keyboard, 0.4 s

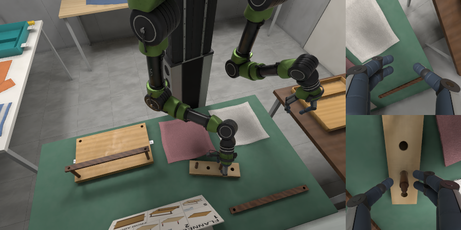R 201 914 361, 0 100 0, 0 0 100, 36, tips 0 -27 145, 12 26 147, -12 26 146. L 524 705 534, 0 100 0, 93 0 -37, 36, tips 0 27 145, 12 -26 147, -12 -26 146. Base. Camera 1773, -3 80 60, 100 4 0

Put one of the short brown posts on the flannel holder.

R> d2 x1 thumb 0 3 0 index 0 -3 0 middle 0 -3 0
